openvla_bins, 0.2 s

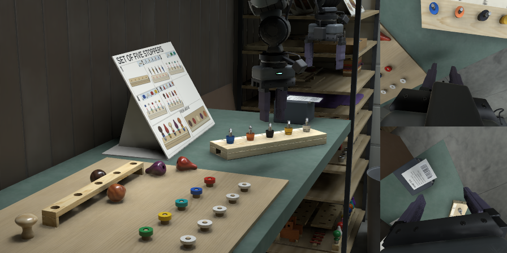R 414 -194 1816, 1 97 23, 76 15 -64, 94. L 202 -27 1441, 0 97 24, 91 -10 40, 34. Base. Camera 439, -1 -97 -23

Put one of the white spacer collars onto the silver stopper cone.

128 128 128 128 128 128 255 115 143 97 128 128 128 111 128 128 128
